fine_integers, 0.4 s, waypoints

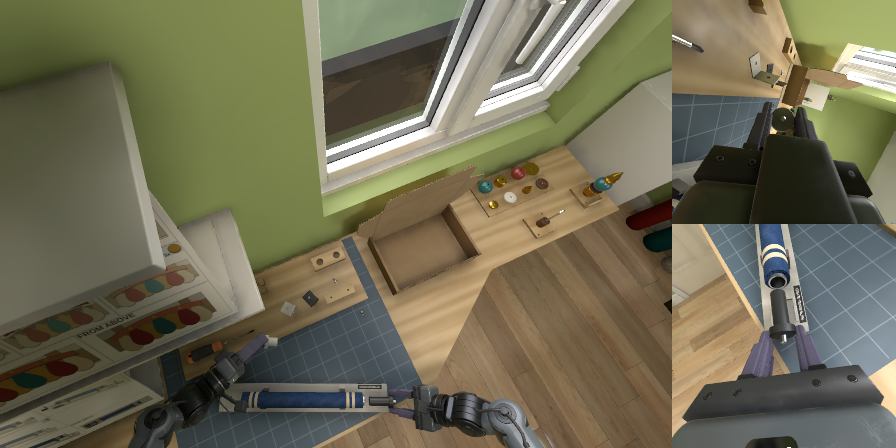R 53 -164 47, 0 71 -71, 100 0 0, 33. L 208 204 122, 67 -65 -35, 25 -24 94, 33. Base. Head 0 69. Camera 216 0 987, 36 0 -93, 0 -100 0
5279,-16448,4675,-17650,-17573,-7322,3336,20834,20383,12152,18112,7660,5302,3322,0,0,0,8,12003

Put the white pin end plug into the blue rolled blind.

5325,-16380,4686,-17487,-17637,-7352,2268,12036,27360,10894,15558,11264,1639,2318,-18,6,0,-11,11994
